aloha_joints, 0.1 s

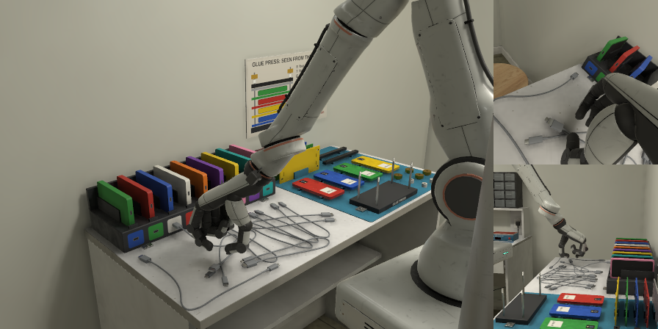R joints -19 14 134 -81 -17 84, 489 241 35, -11 11 -99, 84 54 -3, 15, tips 24 41 155, 24 93 156, 9 62 105, -14 57 94, -30 56 84. Torso joints 518. Base. Camera -317 684 572, 79 -51 -34, -55 -84 -2
[-0.332, 0.249, 2.332, -1.421, -0.296, 1.459, 0.11, 0.024, 0.041, 0.155, 0.024, 0.093, 0.156, 0.009, 0.062, 0.105, -0.014, 0.057, 0.094, -0.030, 0.056, 0.084, 0.518, 0.000, 0.000, 0.000]

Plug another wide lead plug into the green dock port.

[-0.303, 0.272, 2.320, -1.407, -0.373, 1.397, 0.11, 0.025, 0.040, 0.154, 0.024, 0.093, 0.156, 0.009, 0.062, 0.105, -0.014, 0.057, 0.093, -0.030, 0.056, 0.084, 0.518, 0.000, 0.000, 0.000]
